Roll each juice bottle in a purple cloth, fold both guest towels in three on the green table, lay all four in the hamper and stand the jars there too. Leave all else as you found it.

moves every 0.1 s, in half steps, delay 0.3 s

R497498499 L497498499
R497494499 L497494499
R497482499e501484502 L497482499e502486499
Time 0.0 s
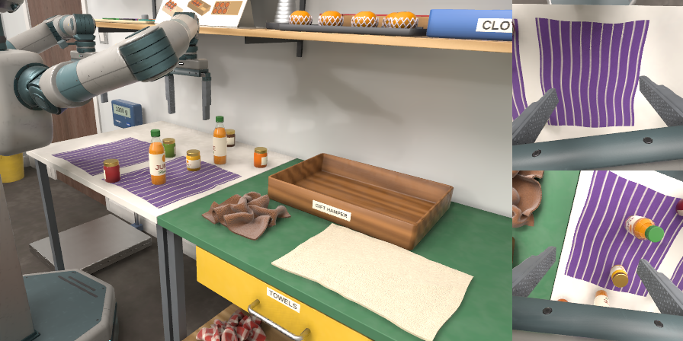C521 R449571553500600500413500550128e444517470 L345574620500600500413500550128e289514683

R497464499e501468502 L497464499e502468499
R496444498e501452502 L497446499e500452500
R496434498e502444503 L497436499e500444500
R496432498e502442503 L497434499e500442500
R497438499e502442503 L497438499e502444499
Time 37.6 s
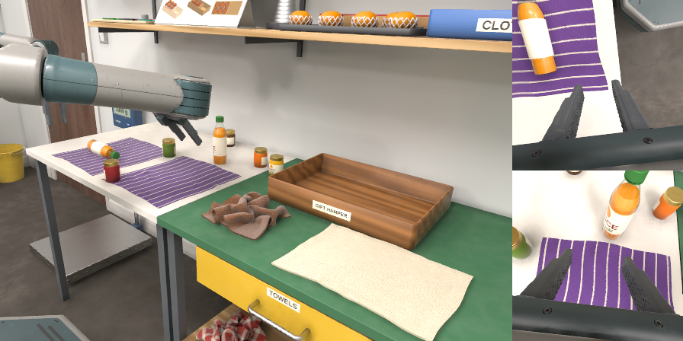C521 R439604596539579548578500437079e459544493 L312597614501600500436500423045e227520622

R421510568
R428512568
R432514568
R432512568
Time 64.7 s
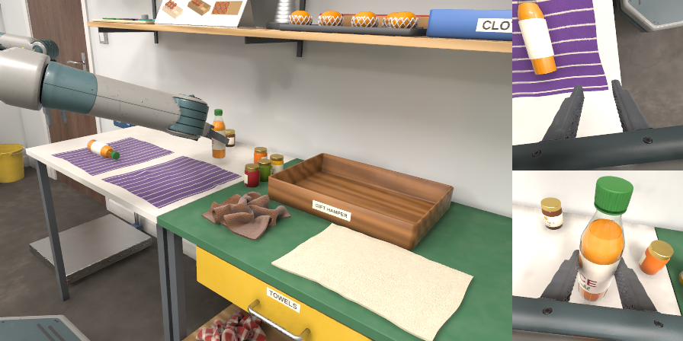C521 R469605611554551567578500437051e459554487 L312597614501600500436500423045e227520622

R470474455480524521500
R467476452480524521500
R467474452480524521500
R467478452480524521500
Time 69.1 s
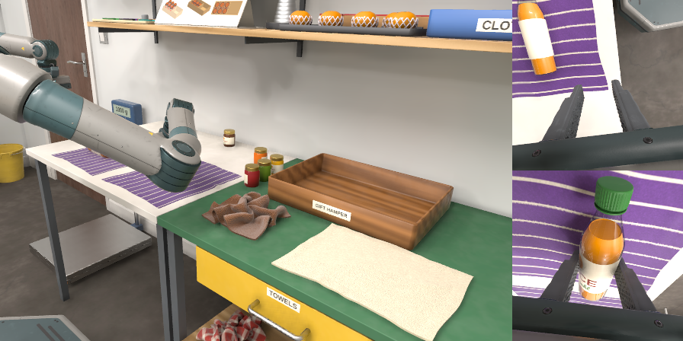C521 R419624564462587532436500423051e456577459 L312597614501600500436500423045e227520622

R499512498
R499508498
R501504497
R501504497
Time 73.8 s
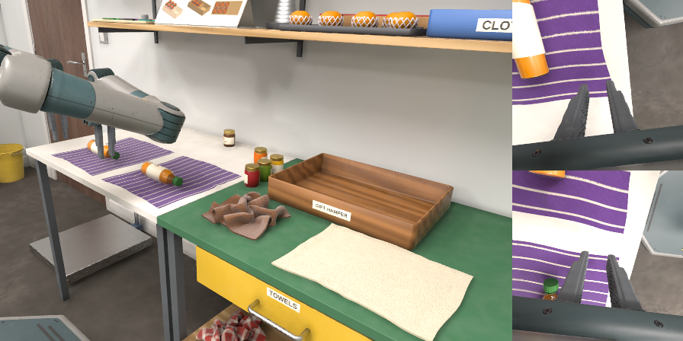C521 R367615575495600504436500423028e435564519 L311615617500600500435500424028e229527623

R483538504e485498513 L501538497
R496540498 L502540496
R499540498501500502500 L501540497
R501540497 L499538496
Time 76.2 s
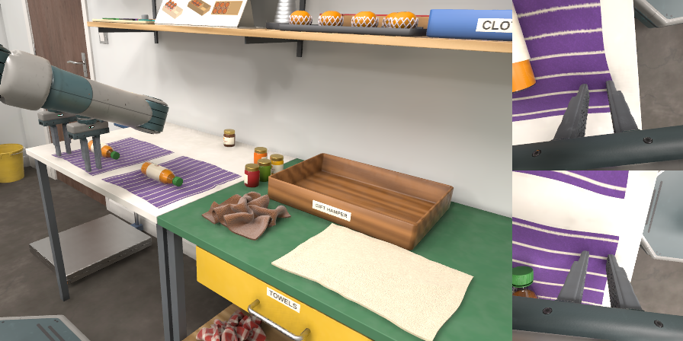C521 R357629579500600500436500423028e424564528 L312629617500600500435500424028e232533623

R501504497
hold
hold
R503502501 L503502501
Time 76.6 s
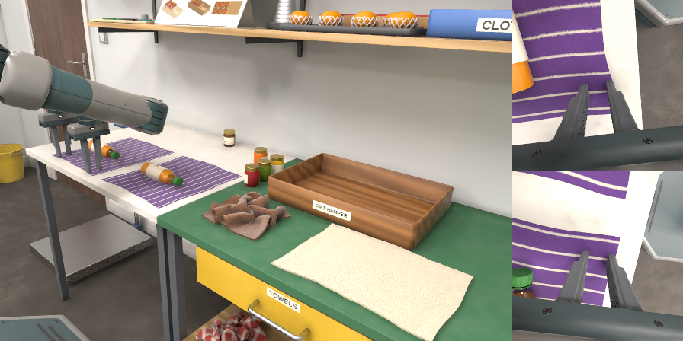C521 R357630579500600500436500423028e424565527 L312630617500600500435500424028e232533624

R504502502500500500493 L504500502500500500493
R506500505 L505500504
R507500507 L506500505500500500493
R507500507502500499493 L506500505
R506500505 L506500505500500500495
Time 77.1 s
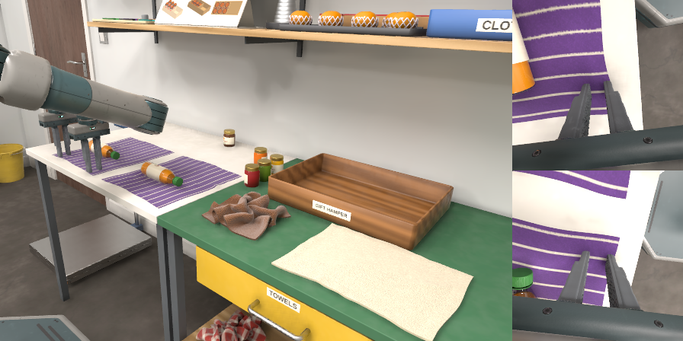C521 R357630580500600500436500423021e424565527 L312630617500600500435500424021e233533624

R506500505500500500495 L506500505
R506500505500500500500 L506500505502500499497
R505500504500500500497 L505500504
L502500503502500499506
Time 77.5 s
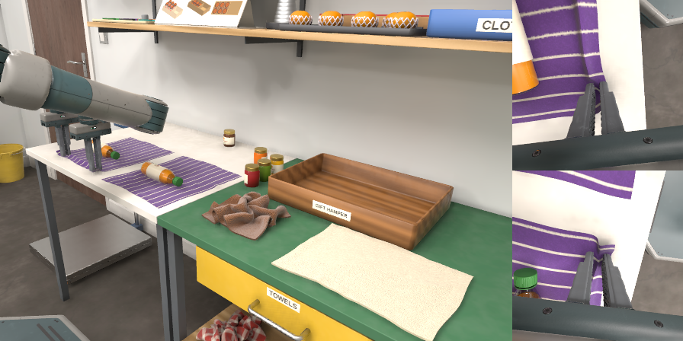C521 R358630581500600500436500423008e424565528 L313630618500600500435500424008e234533624

R502500499502500499506
R501500497502500499497 L500500500500500500497
R501500497500500500497 L499500498500500500497
L499500498500500500497
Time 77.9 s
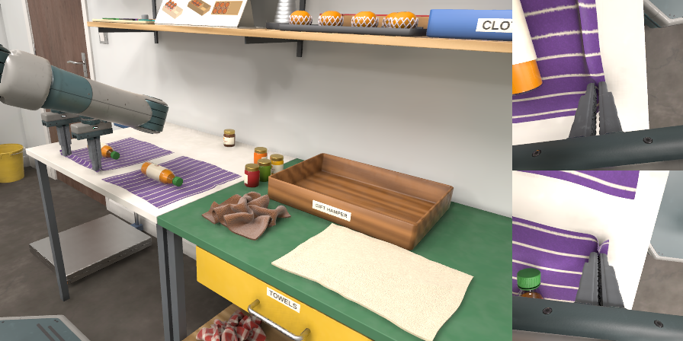C521 R359630582500600500436500423007e424564528 L314630619500600500435500424008e234533624

hold
R501500497500500500497
L501500497501500502504
hold
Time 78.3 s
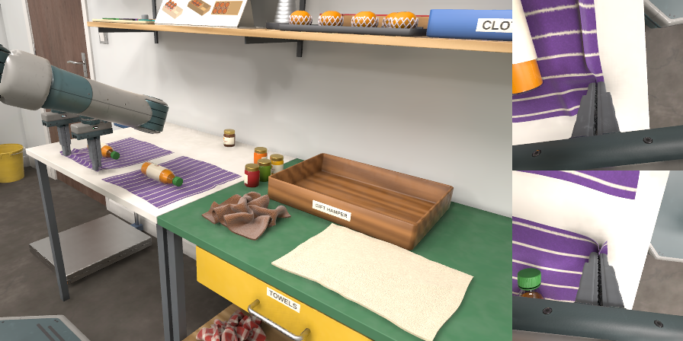C521 R359630582500600500436500423002e424564528 L314630619500600500435500424001e234533624

R501500497500500500504
hold
L499500498
hold
hold
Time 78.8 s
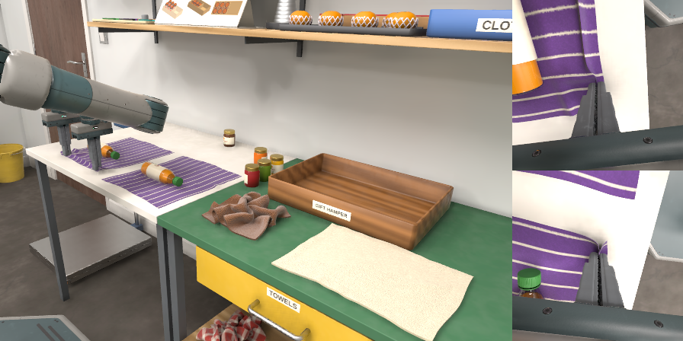C521 R359630582500600500436500423002e424564528 L314630619500600500435500424001e234533624

R502492499 L502490499
R504482502 L504482502
R505472504 L505472504
R505468504 L505468504
R506466505 L508464504498500501500
R507464507498500501500 L509464506497500502500
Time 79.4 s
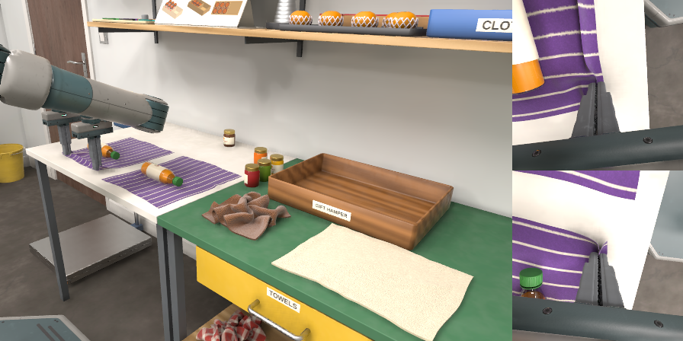C521 R359628582500600500436500423002e424563528 L314628620500600500435500424001e234532624

R508464509495500503500 L510464508495500503500
R510464508 L510464508495500503500
R511466509495500506500 L511466509495500503500
R512466511495500506500 L512466511495500506500
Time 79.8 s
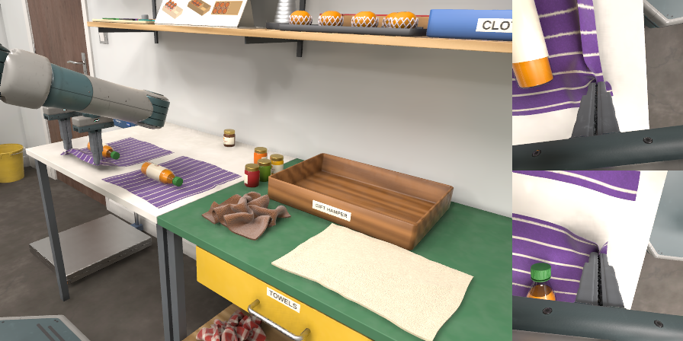C521 R360624584500600500436499423002e425561529 L315624621499600499435499424001e234531625

R513466513495500506500 L513466513495500506500
R515468514493500504500 L515466514493500507500
R516470516492500506500 L516470516493498507500e531482510
R518474519490500507500 L518472519490500507500
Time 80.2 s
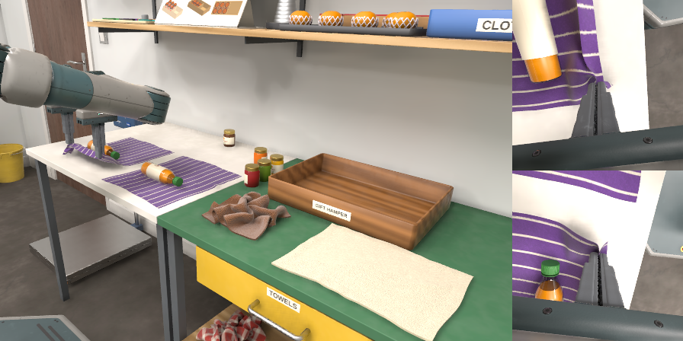C521 R362618586496600496436494423002e426557530 L317618623496600496435494424001e238528626

R519476521491500508500 L519474521490500507500
R522476521491500508500 L521476520491500508500
R522480521491500508500 L522480521491500508500
R523484523491500508500 L523484523490500510500
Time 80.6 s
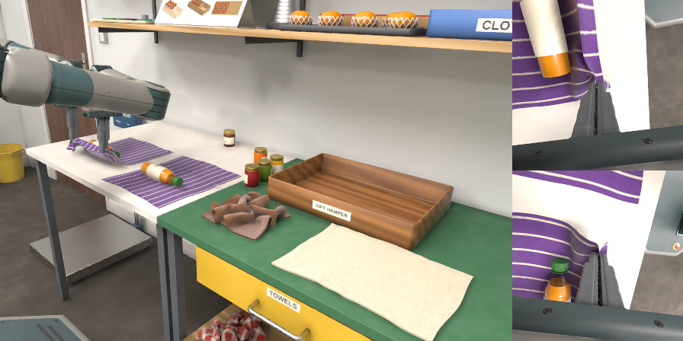C521 R364614589493599491436489424002e425555531 L319614626493599491436489424001e241526627

R524488525490500510500 L524486525490500510500
R522490526490500510500 L524488528490500510500
R524494525488500508500 L525492526490500510500
R524498525490500507500 L524498525490500510500
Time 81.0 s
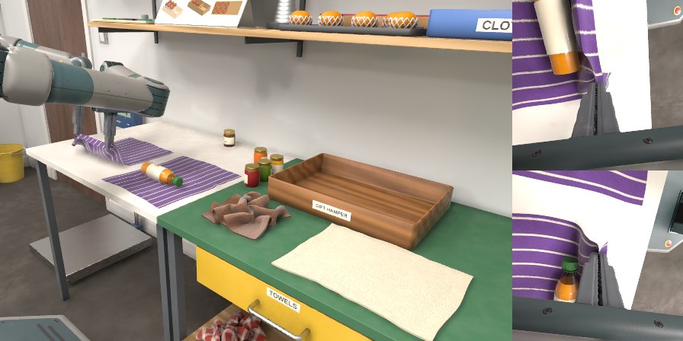C521 R368611593488598486437482425002e424553532 L323611630488598485436481425001e247525628

R524502525490500507500 L524502525491500508500
R525504526491500508500 L525504526491500508500
R527508530490500510500 L525508529488500511500
R527512530488500511500 L527512530486500512500
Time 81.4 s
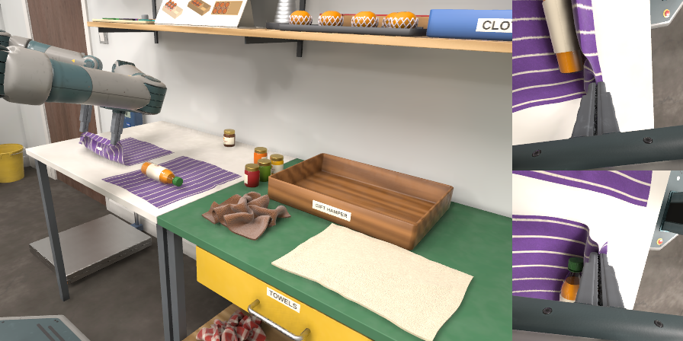C521 R372610597484596479438474426002e421552535 L327610635483596479438473426001e256525630

R521510520488500508500 L522510521490500510500
R512506511493500504500 L512506511
hold
R501498497
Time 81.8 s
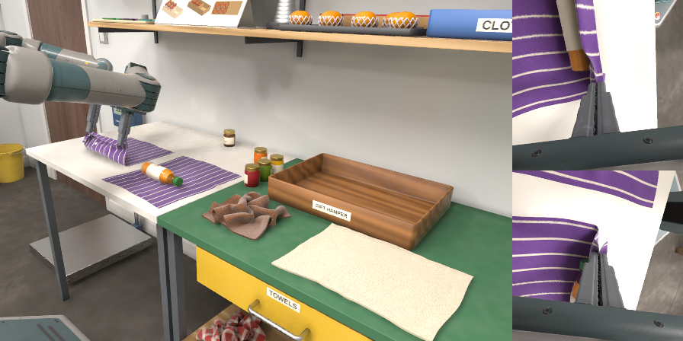C521 R376612603477593472440464428002e415550539 L331612640477593471440464429001e269528631

hold
hold
hold
hold
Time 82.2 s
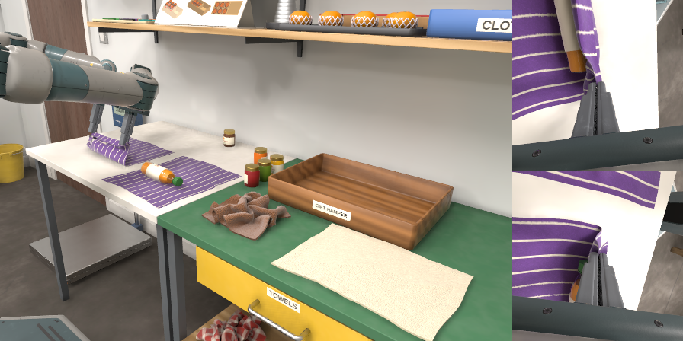C521 R377613604477593471440463429002e413550540 L332613641477593471440463429001e270528631

hold
hold
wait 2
R508492504502500499500 L509492506502500499500
R513488513503500498500 L516486516503500498500
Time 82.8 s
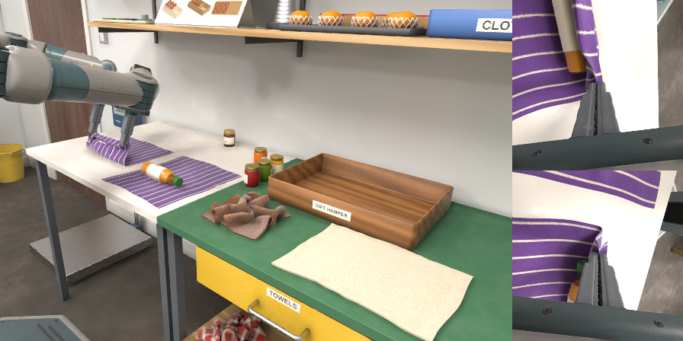C521 R377613604477593471440463429002e413550540 L332613641477593471440463429001e270528631

R522486521505500497500 L524486525507500496500
R525492526508500494500 L526490528508500494500
R526500528510500493500 L527500530509500492500
R526508528512500492500 L526506528509500492500
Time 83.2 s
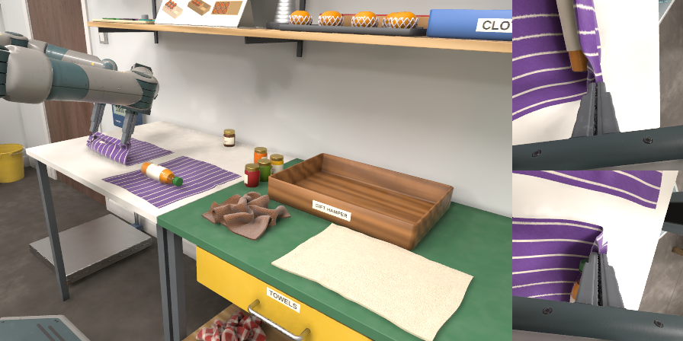C521 R379612606478593472440464428002e413549541 L334612643478593472440464429001e272528631

R525514526510500490500 L525514526509500492500
R523518523509500492500 L523518523510500493500
R516514516508500494500 L516516516
R509508506505500497500e493494504
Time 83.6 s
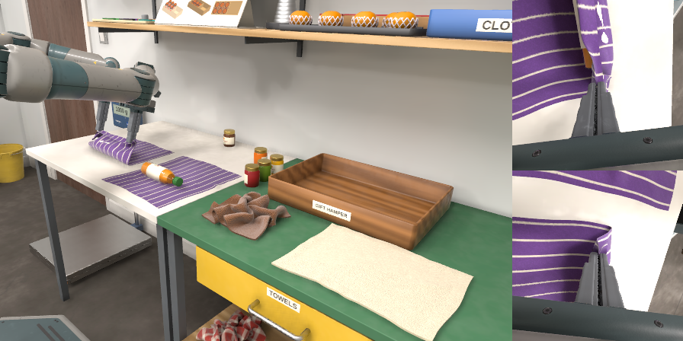C521 R382612610481595476439470427002e412547542 L337612648481595476438470427001e273528631

hold
L501498497502500499500
hold
hold
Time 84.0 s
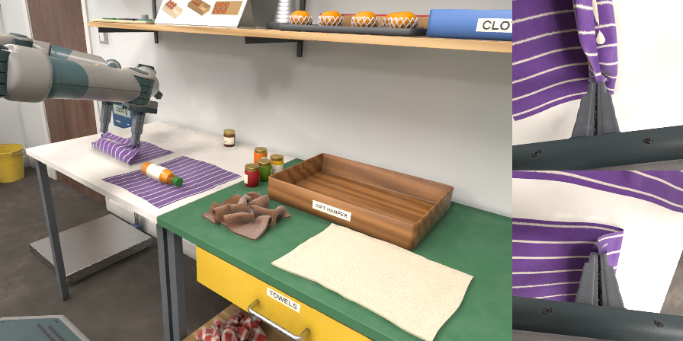C521 R385615613484597480438474426002e411547542 L340615651483596479438473426001e275529631

hold
hold
R505504504 L506504505
R510512508 L511512512
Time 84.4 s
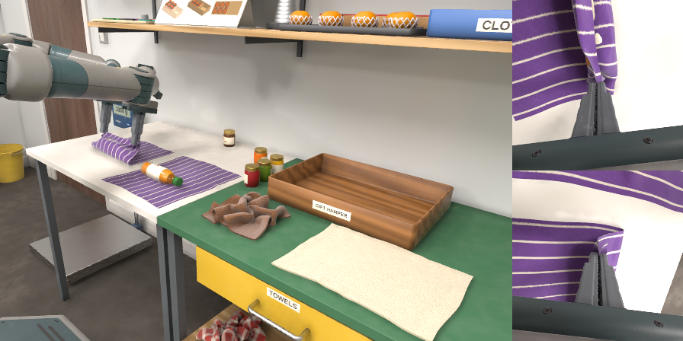C521 R385615613484597480438475426002e411546542 L340615651484597480438474426001e275529631

R512522511 L514522517
R512528511 L513526515
R510530508 L510528510
R508528504 L506528505
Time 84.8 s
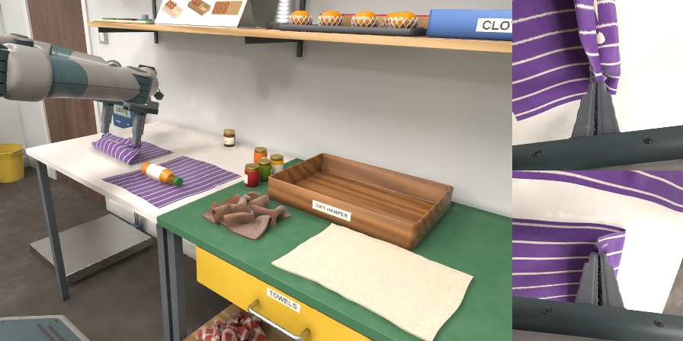C521 R386617614484597480438474426002e409547543 L341617652484597480438474426001e277530630

R504520499 L504520502
R503510498
hold
hold
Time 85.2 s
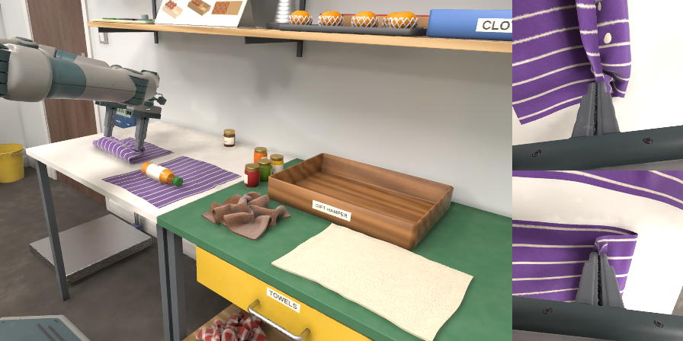C521 R387621616484597480438474426002e406548544 L342621654484597479438474426001e280533630

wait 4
R498496494
hold
hold
hold
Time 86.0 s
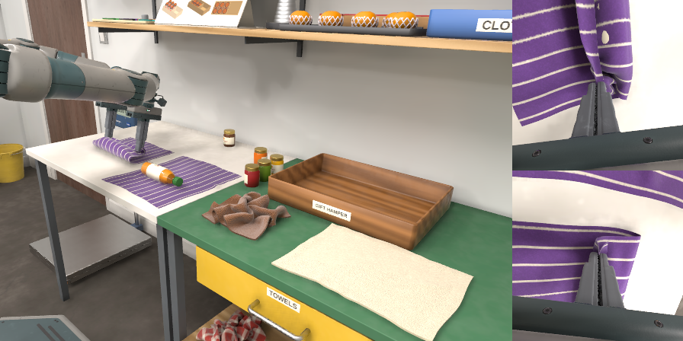C521 R387622616484597480438475426002e405549544 L343622654484597480438474426001e280533630

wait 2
R503498498500500500510 L502498499500500500511
R504498499500500500518 L503498501500500500519
R504496502 L504496502
R503494501500500500508 L504494502500500500508
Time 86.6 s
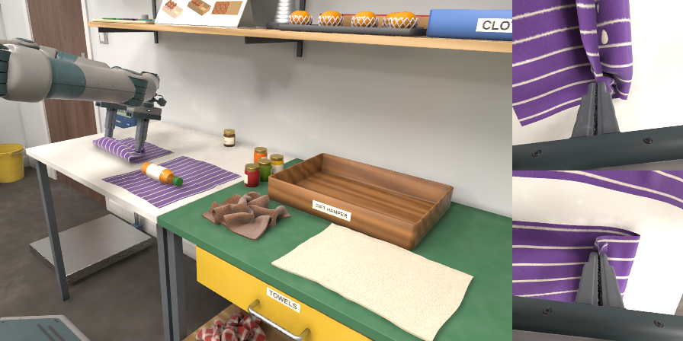C521 R387622616484597480438475426008e406549544 L343622654484597480438474426007e280533630

R503492501
R502490499 L503490501
R502474499 L503474501
R503456498 L503454501e507472500
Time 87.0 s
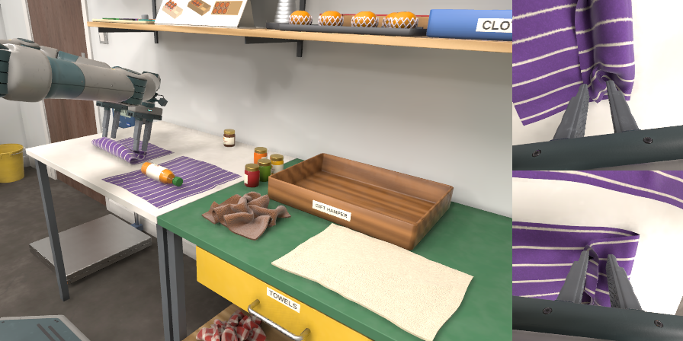C521 R388622617484597480438474426028e404548545 L343622655484597479438474426028e281534630

R503440498 L503440501e508466502
R502434496503500501500 L501434497502500499500e502466503
R500440490509500499500 L499438491507500496500
R501444480516500499500 L496444483512500492500
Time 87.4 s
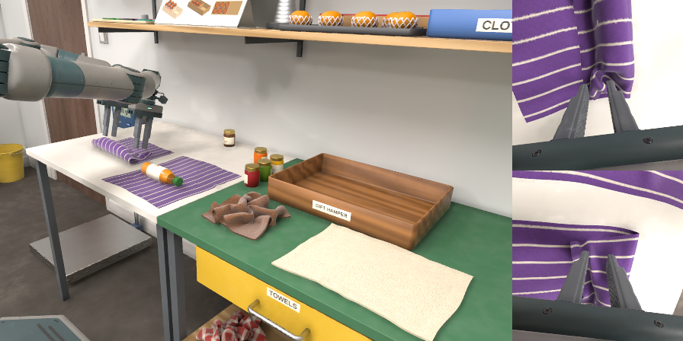C521 R388618618484597480438474426028e405545545 L344618656484597480438474426028e281530630

R503448472523502499500 L494448480514500488500
R500444464528502498500e603496437 L492444474517500486500
R500438461533504499500 L491438470520500484500
R500432457535502498500 L490434468524500481500
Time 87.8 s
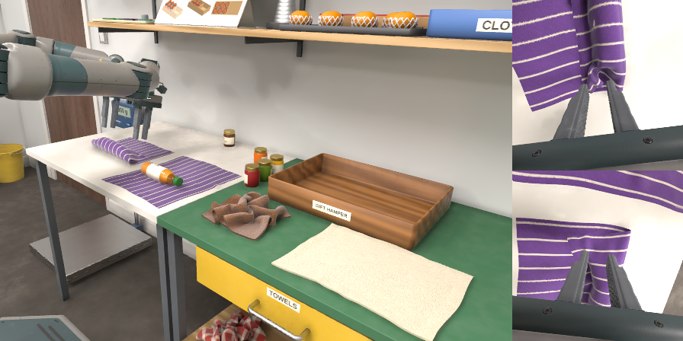C521 R389609617485598484438478425028e411543543 L344609655486597482437477426028e277525631

R499436460533502499500 L489436469522500483500
R499452470524502500500 L491454477515500487500
L495474486507500493500
R499490491
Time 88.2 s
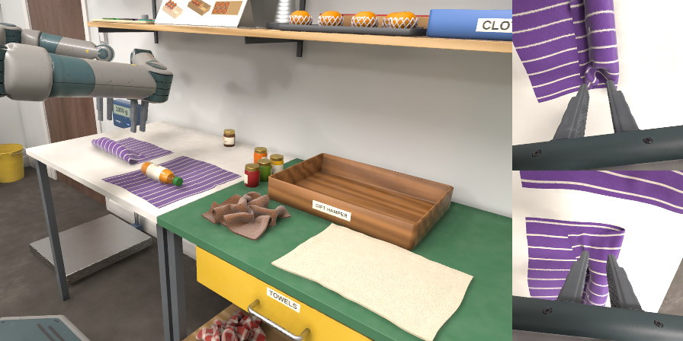C521 R389600612487599501436492423028e429542532 L342600651494600494436491424028e265520631

hold
hold
hold
hold
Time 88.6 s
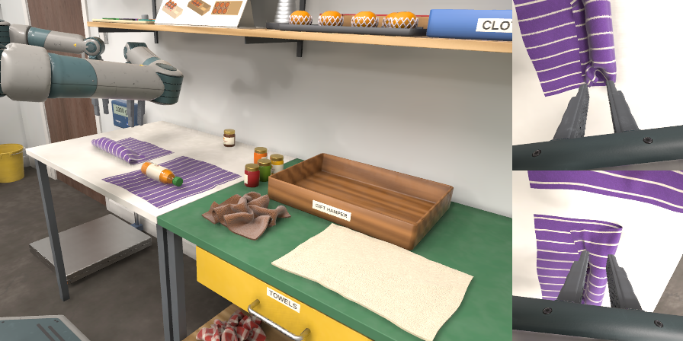C521 R389594608487598512436501423028e436542525 L341595649500600501436500424028e259517630

R503498491
R517504462499500498500
R534508426498500497500
R547512395497500495500
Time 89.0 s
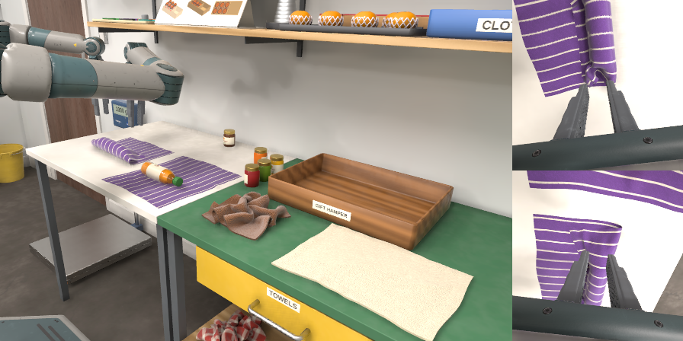C521 R389594608487598512436500423028e437542525 L341595649500600500435500424028e259517630

R553512382494500495500 L501496494
R553512379494500495500
R553512379494500495500e560506413
R553514379494500495500e558506407
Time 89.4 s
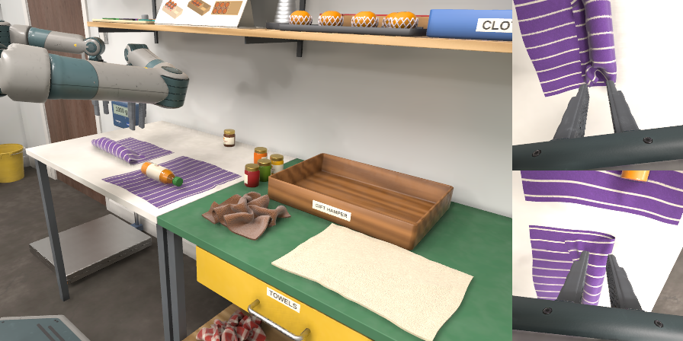C521 R394596597489599511436501423028e445544515 L341595649500600500435500424028e259517630

R553514379494500495500e556502404
R552514377
R552514377493498497500
R552512377492498496500
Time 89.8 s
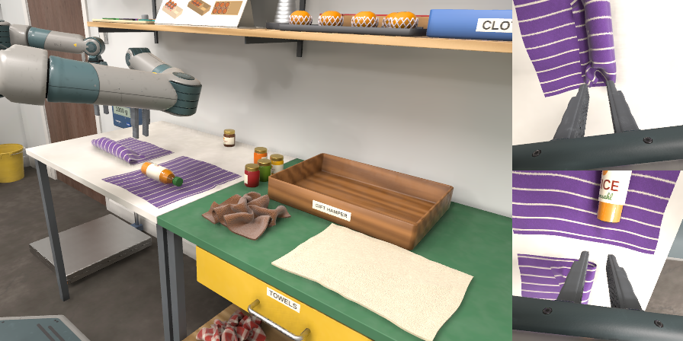C521 R402598581492599509436501424028e453545504 L341595648500600500435500424028e258517630

R553512379494500495500
R553512379494500495500
R555514378494500495500
R553514379494500495500
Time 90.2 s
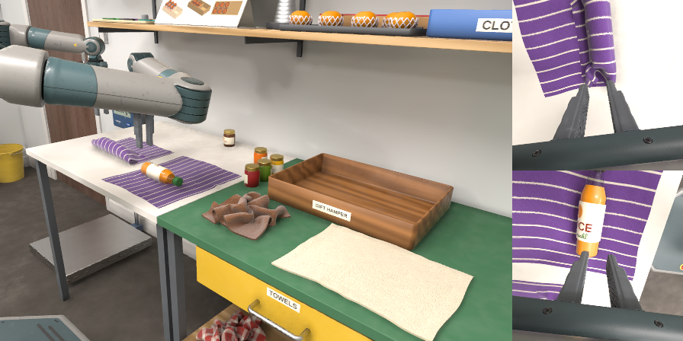C521 R410600561494600506436501423028e461546488 L341595648500600500435500424028e258517630

R553514379494500495500
R553514379494500495500
R549512384494500495500
R535508416
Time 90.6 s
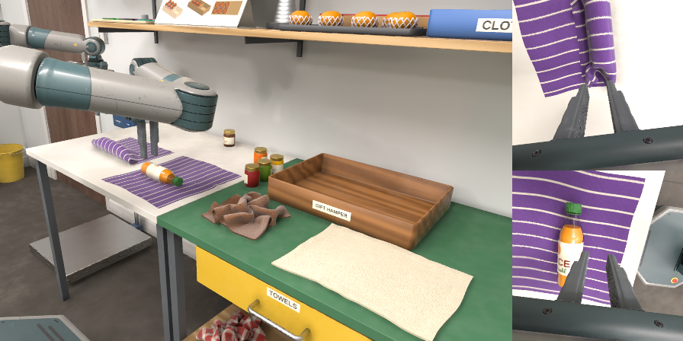C521 R420603540498600503436501423028e468546464 L341595648500600500435500424028e259517630

hold
R506500481
hold
hold
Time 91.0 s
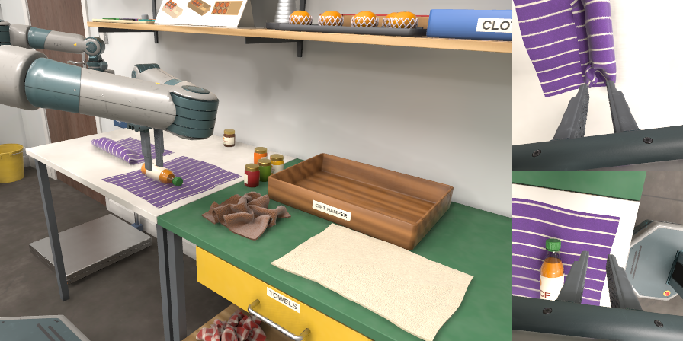C521 R428605523500600501436501423028e469544449 L341595648500600500435500424028e259517630

hold
hold
hold
R498500501
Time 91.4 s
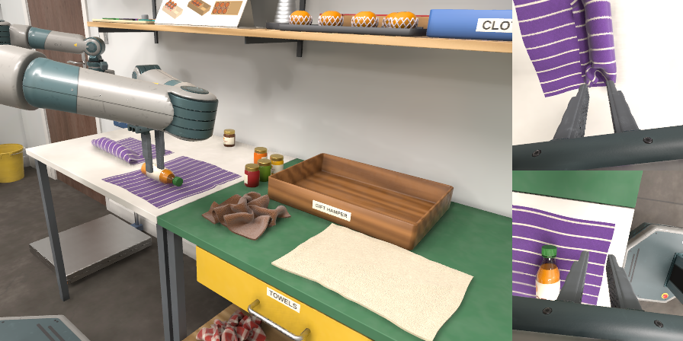C521 R428605522500600500436500423028e469544448 L341595648500600500435500424028e259517630

hold
hold
R497498499
hold
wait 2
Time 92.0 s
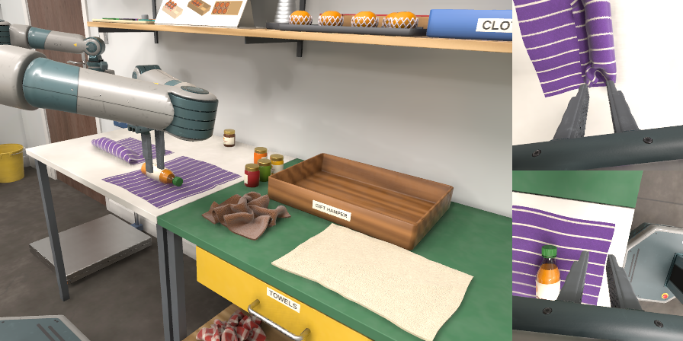C521 R428605523500600500436500423028e469544448 L341595648500600500435500424028e259517630

L504500495499500498500
L509504489497502495500
L520508479496504491500
L529512471493506486500e503506501
L539514461490506482500e503508501
L548516453487506477500e503512501
Re499496503 L557518442484508472500e502520499
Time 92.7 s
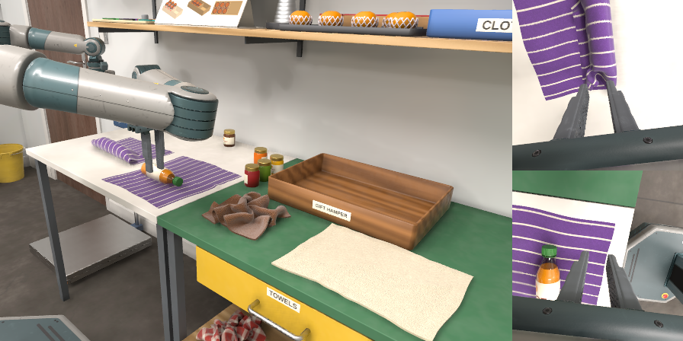C521 R428605523500600500436500423028e469544449 L343595647502600499435500424028e259518630

L564518434481508469500e498524501
L571514427480508463500e498526501
L579508420477506460500e496532501
L584502414477504455500e493532500
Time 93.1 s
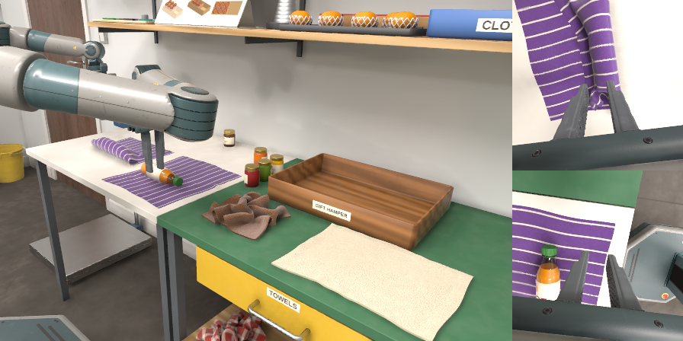C521 R428605523500600500436500423028e469545449 L350598640513599492432503427028e258519630

L586492410475502452500e493532500
L588484409472500449500e494536499
L589474410471498447500e489542498
L587462414470492445500e486542497
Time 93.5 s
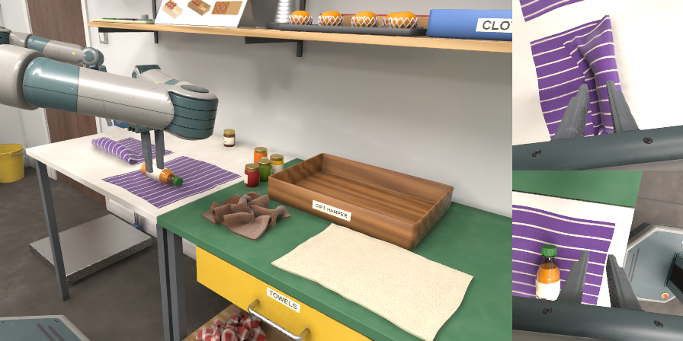C521 R428605523500600500436500423028e469544449 L365600627535591479431510428028e257524630

L584454424470488445500e491542497
L579446432470482445500e485544496
L575438447470478445500e487546495
L565436461471472447500e484544494
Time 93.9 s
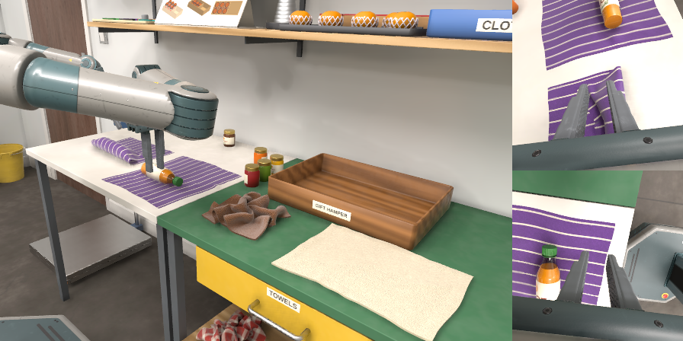C521 R428605523500600500436500423028e469544448 L377597614556576468435517426028e256529630

L556434479471466450500e483548492
L545436498472462451500e484548491
L533442514472458456500
L522450529474452462500
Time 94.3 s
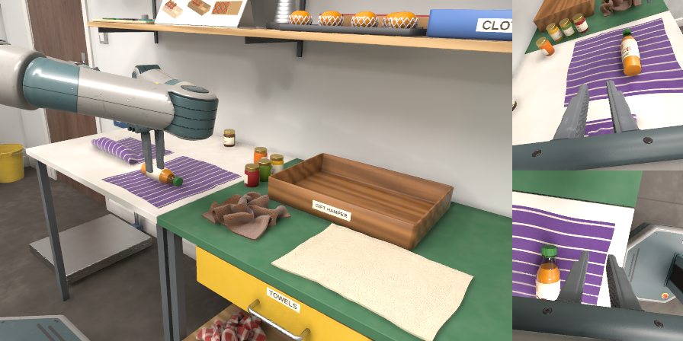C521 R428605523500600500436500423028e469544448 L390589605579551465449522417028e254534629

L509462542475450466500e485550488
L497474553476446472500e482550488
L485488563478446479500e481552486
L472502570480444485500e481548486
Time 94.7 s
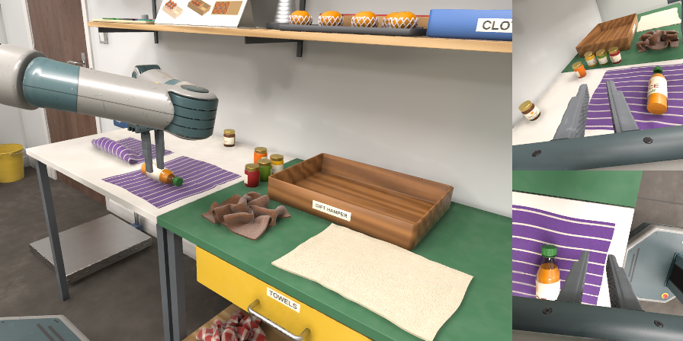C521 R428605523500600500436500423028e469544448 L397579607596522482478517404028e250541628

L460514573482444491500e482538488
L449528571482444495500e482536488
L440536568484444501500e485532488
L433546562486446505500
